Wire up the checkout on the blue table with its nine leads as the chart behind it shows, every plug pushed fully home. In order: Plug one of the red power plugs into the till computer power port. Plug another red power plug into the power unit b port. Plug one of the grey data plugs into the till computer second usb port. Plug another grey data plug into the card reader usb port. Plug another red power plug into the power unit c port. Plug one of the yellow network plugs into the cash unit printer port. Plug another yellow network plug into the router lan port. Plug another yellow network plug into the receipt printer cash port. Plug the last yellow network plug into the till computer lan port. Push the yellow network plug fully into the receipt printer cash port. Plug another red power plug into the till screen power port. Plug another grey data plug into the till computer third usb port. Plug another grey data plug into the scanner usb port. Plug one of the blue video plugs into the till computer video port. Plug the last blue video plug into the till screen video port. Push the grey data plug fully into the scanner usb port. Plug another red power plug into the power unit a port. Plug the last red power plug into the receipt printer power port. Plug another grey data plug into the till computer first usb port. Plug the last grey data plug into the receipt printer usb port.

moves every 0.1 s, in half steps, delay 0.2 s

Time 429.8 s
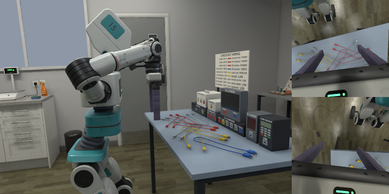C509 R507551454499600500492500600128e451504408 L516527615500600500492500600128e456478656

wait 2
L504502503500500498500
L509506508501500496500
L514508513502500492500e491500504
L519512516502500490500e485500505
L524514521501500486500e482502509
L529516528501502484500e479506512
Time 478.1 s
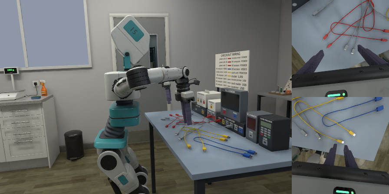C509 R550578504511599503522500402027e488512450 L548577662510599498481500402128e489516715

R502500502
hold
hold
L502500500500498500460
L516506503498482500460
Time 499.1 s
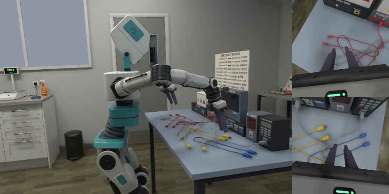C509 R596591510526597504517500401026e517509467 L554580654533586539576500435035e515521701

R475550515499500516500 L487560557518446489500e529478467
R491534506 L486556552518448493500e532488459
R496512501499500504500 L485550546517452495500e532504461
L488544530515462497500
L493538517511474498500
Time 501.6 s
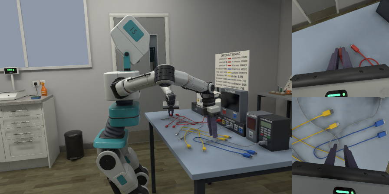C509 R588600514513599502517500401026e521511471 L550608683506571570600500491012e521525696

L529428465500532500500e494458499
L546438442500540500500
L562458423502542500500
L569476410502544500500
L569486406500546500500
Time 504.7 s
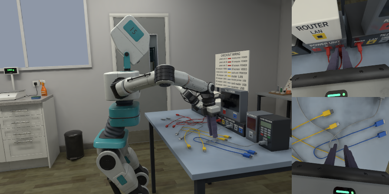C509 R588599514514599502517500401026e521511471 L621602619570571512517500401012e538521668

L528498503
L526498503
L514498503
L502498500
L498498500
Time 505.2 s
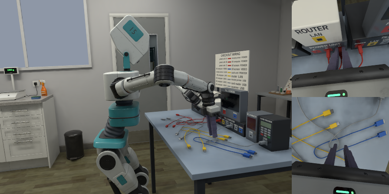C509 R588599514514599502517500401026e520511471 L623602619569572512517500402012e538522667

hold
L498498498
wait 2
R500500500 L498498500500500500510
Le501492496
hold
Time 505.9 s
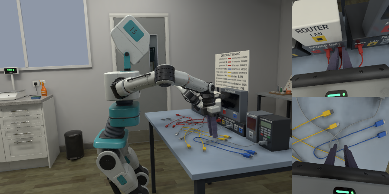C509 R588600514513599502517500401026e521511471 L623602619570571512517500402012e538522667

hold
hold
hold
L498502500
L494500499
L494500499500500500478
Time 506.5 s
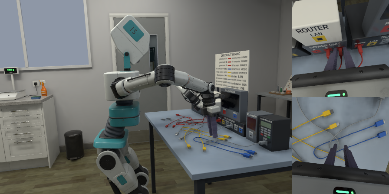C509 R588600514513599502517500401026e521511471 L622602619570571512517500402022e538521667

hold
hold
hold
L500500500
hold
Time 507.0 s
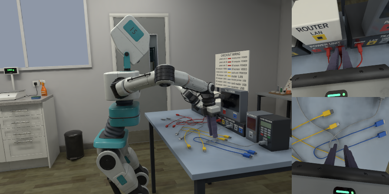C509 R588600514513599502517500401026e521511471 L621602619570571512517500402012e538521667

R502506502500496500488
R503520505500490500500 L504500501
R505530505500486500500 L510500502
R505532505500484500500 L518500503
R505530505500486500500 L520500504
R504528503500490500500 L520500504
R504524503 L514500503
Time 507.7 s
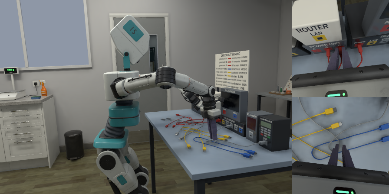C509 R589605515513599503526500404014e522514471 L622602619569572512517500402012e538521667

R504520501500498500500 L502500500
R502514500 L498500500
L498500500
L498500500
hold
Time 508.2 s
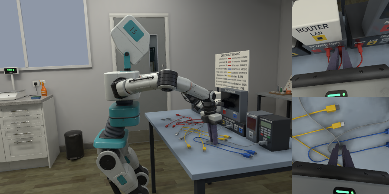C509 R589611516513599504531500405014e523517472 L622602619570571512517500402012e538521667

hold
R500500500500500500486 L498500500500500500510
hold
hold
hold
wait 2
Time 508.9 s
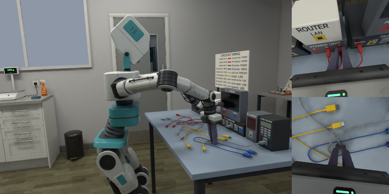C509 R589611516513599504531500405004e523517472 L622602619570571512517500401019e538521667

R502488500 L490490498
R506470503500498498500 L472470497
R511446506499492494500 L458452488500506500500
R517428507496486489500 L448446475500518500500e482458527
R527416505497480485500 L448454453500530500503e484462521
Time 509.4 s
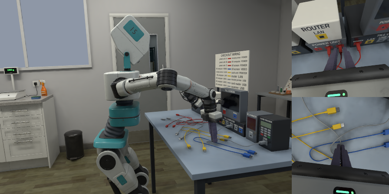C509 R590606516514599504532500405003e523516472 L617598618570571512517500401022e537519669

R538410501497478483500e488466500 L453468428500536502500e490474508
R554420492497476483500e495474505 L465484408500538502500e502486488
R573438480497476483500 L480496396500540500500e509494473
R587460472499476484500 L493502393500542500500e516504460
R591480471500476482500 L503502393500540500500e517506456
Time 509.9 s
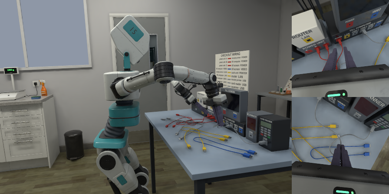C509 R601584516528596506550491414003e520508471 L605588600570571490486500401025e534511672

R588494477500480482500 L507500391500540500500e516504452
R580502485499482484500 L509502392500542502500e514506450
R569502491501484486500 L509504394498540500500e513508445
R554504496500488490500 L506506395498540500500
R535504499500492492500 L501514400500540500500
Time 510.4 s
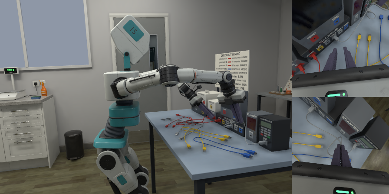C509 R624581510539591513565483426003e526512477 L607589570561571465449500414025e539512659

R516502499 L499526410498538500500
L495542432498532500500
L497552465498522500500
L498544487500514500500
L500522498
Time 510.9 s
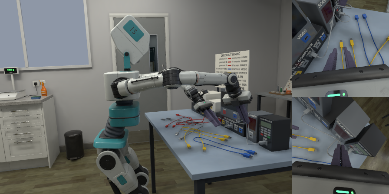C509 R631581510543589515567480429003e530516481 L607598546545571445423500436025e542522643

hold
hold
hold
hold
L520506480
L537514458
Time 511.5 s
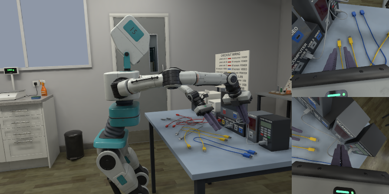C509 R631581510543589515567480429003e529516481 L607601546543571444421500439025e542525643

L536522454
L529526465
L518530479
L510528490
L505516495
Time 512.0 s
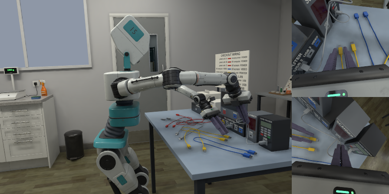C509 R631581510543589515567480429003e530516481 L615606537543571444421500439025e542534632

hold
hold
L500500500500500500475
hold
hold
hold
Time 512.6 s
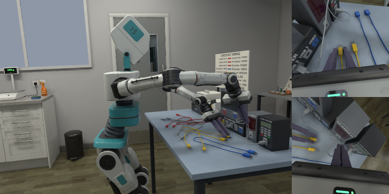C509 R631581510543589515567480429003e530516481 L616609536543571444421500438025e541538629

hold
hold
L500498500
L500478500
L499456504500498500500
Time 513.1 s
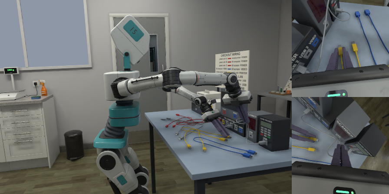C509 R631581510543589515567480429003e529516481 L616609536543571444421500438015e541538629

L495440524500490500500
L489436547500484500500e505406546
L482446572500480500500e499398557
L476462591500476502500e493414568
L474476601500476502500e489438577
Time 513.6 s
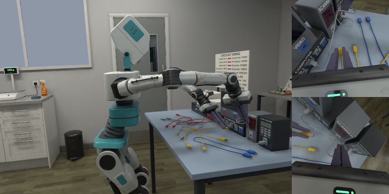C509 R631581510543589515567480429003e529516481 L614595543549570448427501432015e542524635

L476484603502476502500
L477490606502474502500
L481492606500474500500
L483496607500476500500e478490579
L485496609500476502500e476492571
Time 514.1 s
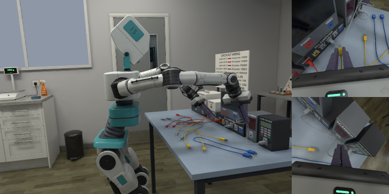C509 R631581510543589515567480429003e529516481 L607589571559571461445500417015e539509656

L485498609502474502500e472494572
L485502609502474500500e470502570
L487502609502476500500e467502567
L487502609502476500500e463502564
L485502609500476500500e458516569
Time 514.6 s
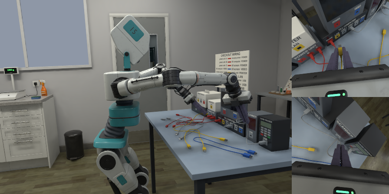C509 R631581510543589515567480429003e529516481 L602588604567570477468500405015e529508681

L485502609500474500500e453526572
L485504609502474500500e453522562
L485506609502476500500e450526557
L485506609500476502500e444530558
L485508609500476502500
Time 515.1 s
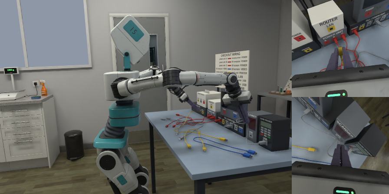C509 R631581510543589515567480429003e529516481 L598589631571570491488500401015e518512696

L493514607500474500500
L507522599502476500500
L529536581502478500500
L546544556500482500500e523510486
L551544530500490500500e532508480
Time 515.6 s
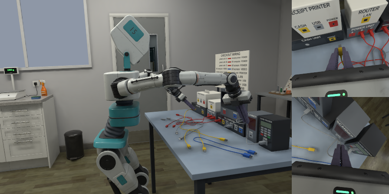C509 R631581510543589515567480429003e529516481 L596593659570571508511500401015e504519708

L546536513e533510478
L527520505
hold
hold
hold
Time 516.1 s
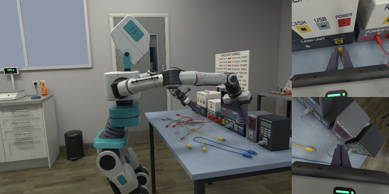C509 R631581510543589515567480429003e529516481 L607602666569571512517500402015e511522705

L510498502500500498500
L517498505
L518500503
L514500503
L514500503
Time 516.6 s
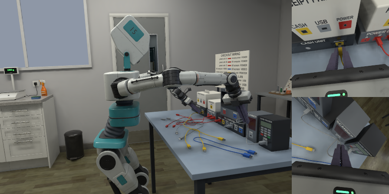C509 R631581510543589515567480429003e529516481 L610602667570570512517500401015e512522704

L514500503
L522500502
L530500504
L524500503
hold
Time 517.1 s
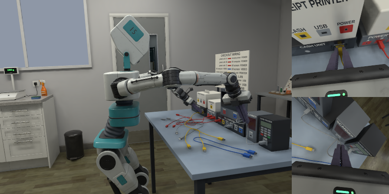C509 R630581510543589515567480429003e529516481 L613602667569571512518500402015e514522702

L504500501
L496500499
hold
L496500497
hold
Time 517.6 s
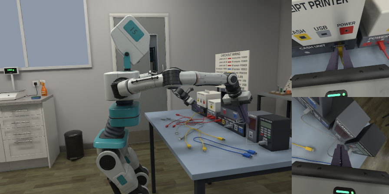C509 R631581510543589515567480429003e529516481 L613602668570570512517500402015e514523702

hold
L496498497500500500510
Le500494500
hold
hold
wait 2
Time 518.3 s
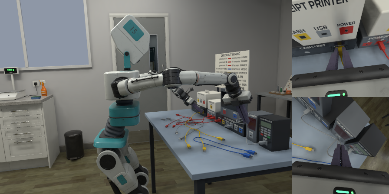C509 R631581510543589515567480429003e530515481 L613602667570570512518500402025e514522702

L490490500
L470470496
L453452481500506500500
L443446458500518500500
L441454435500528500500
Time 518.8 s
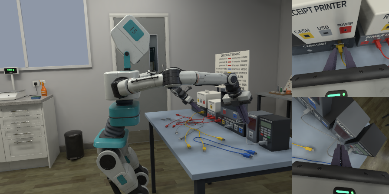C509 R631581510543589515567480429003e530515481 L608597666570570512517500401025e511521704

L447470416500532502500
L454486401500532502500
L462496393500534500500
L464500391500534500500
L466500393500534500500
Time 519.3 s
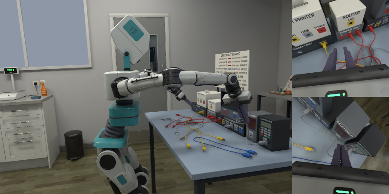C509 R631581510543589515567480429003e530515481 L595588645571570493490500400025e504519708

L464502393500534500500e534488472
L464500391500534502500
L464500393500534502500
L464500395498532500500e540494461
L462500393498532500500e544490454
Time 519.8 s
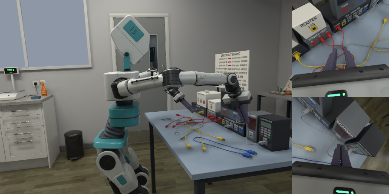C509 R631581510543589515567480429003e529516481 L585588615565571471459500409025e514517701

L462500393500534500500e543490449
L462500395500534502500e539490447
L463500397500534502500e537490444
L461500397498534500500e537490438
L462500395498534500500
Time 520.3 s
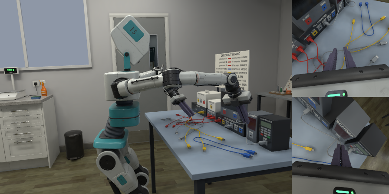C509 R631581510543589515567480429003e529516481 L575589585552571453433500426025e526515688

L461500397500532500500
L461502397500532500500e531494427
L459504396500534500500e526488419
L459506398500534500500e519482412
L461508399498532500500e514482409
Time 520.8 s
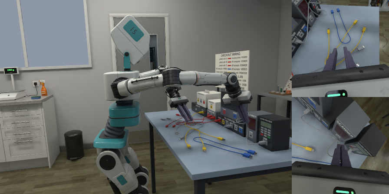C509 R631581510543589515567480429003e530516481 L564589553533571438411500454025e537511664

L461508399498532500500
L462514405500532500500
L465522410500532500500e499504410
L473532429498526500500e507544442
L482546458498520500500
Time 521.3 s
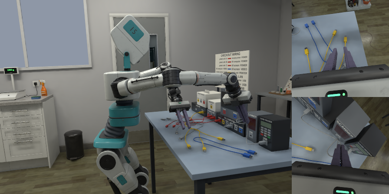C509 R631581510543589515567480429003e530516481 L554593526512571431401500483025e539508637

L491542482500512500500
L497522493
hold
hold
hold
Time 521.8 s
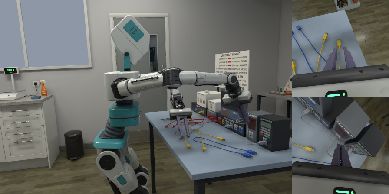C509 R631581510543589515567480429003e529516481 L551601519505571430400500493025e541518633

hold
L505504473500502500500
L509508445
L508518440500502500500
L508524451
L506528471
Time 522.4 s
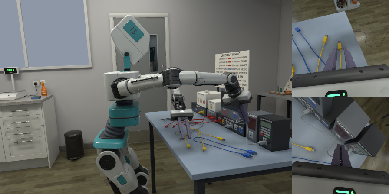C509 R631581510543589515567480429003e530516481 L552602512504571430400500494025e541525627

L503526486
L501516494
hold
hold
L502500500500500500475
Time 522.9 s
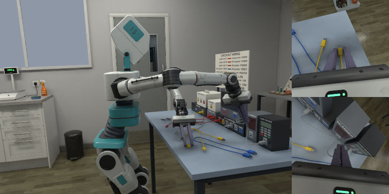C509 R631581510543589515567480429003e530516481 L553608506504571429400500494025e540531622

hold
hold
hold
hold
hold
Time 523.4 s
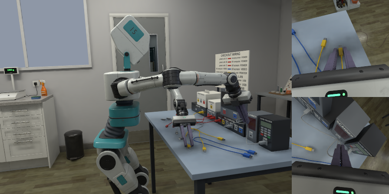C509 R631581510543589515567480429003e529516481 L553608506504571429400500494015e540531622

L500496500
L500478502
L501456504500496500500
L504438519500486500500
L505430538500476500500e489384514
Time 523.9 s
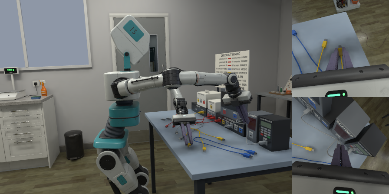C509 R631581510543589515567480429003e529516481 L553603506505571429400500493015e540527623

L503436556502470500500e491408535
L505448568502468502500e504462564
R500500500 L511454580500466502500e509488579
L516460593500464502500e505490587
L521466602500462500500e500488586
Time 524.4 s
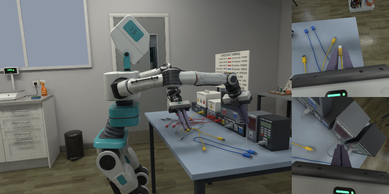C509 R631581510543589515567480429003e529516481 L555587523524571434406500466015e539508636

L526474605500462500500e494490580
L530482606500460500500e490488571
L534488609502460502500e487490569
L536492609502460502500e485494568
L538496609502462500500e482496562
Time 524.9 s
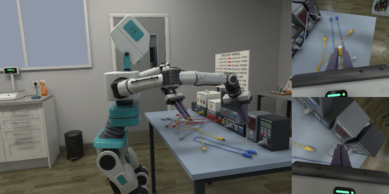C509 R631581510543589515567480429003e529516481 L561580548544570444421500438015e538506654

L539498612502462500500e480498561
L542498610502460502500e478500559
L544500610502460502500e477502555
L544500608502460500500e476502550
L546500607502460500500e477502546
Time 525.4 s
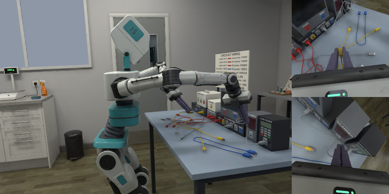C509 R631581510543589515567480429003e529516481 L571578578561570463448499414015e532505672

L549502605502462500500e478504540
L553502602502462500500e479502535
L560502597500462500500e483504525
L568504589500462500500
L576506582500462500500
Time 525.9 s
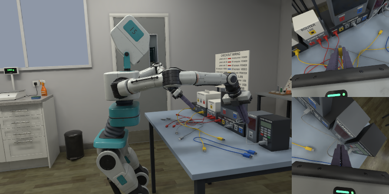C509 R631581510543589515567480429003e529516481 L586578610570571490486500401015e524506686

L578512570502464500500
L581514555502468498500
L577514535500478498500e522510472
L568514519e517508477
L547510509
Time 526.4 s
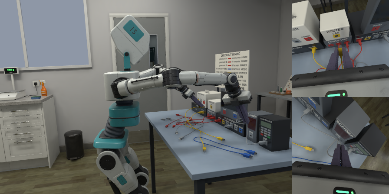C509 R631581510543589515567480429003e529516481 L607581628569571512517500401015e528510683

L520506502
hold
hold
hold
hold
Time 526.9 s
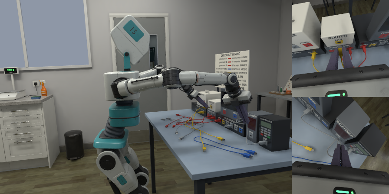C509 R631581510543589515567480429003e529516481 L613583629570571512517500401015e529511682

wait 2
L502500500500500502500
L504500501498498510500
L507500504497498516500
L509500504496500520500
L507500504496500520500
